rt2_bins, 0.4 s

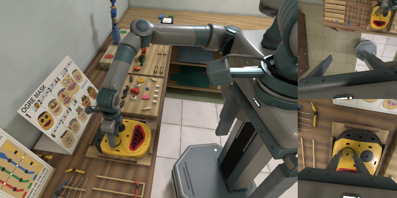R 648 51 30, 0 0 -100, -26 -97 0, 51. L 377 435 468, 0 0 -100, 0 -100 0, 128. Base. Camera 564 604 795, -9 -73 -68, -99 11 2

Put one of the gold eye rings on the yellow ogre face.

0 128 128 127 128 128 129 174 128 128 128 128 128 128 0 128 128 128
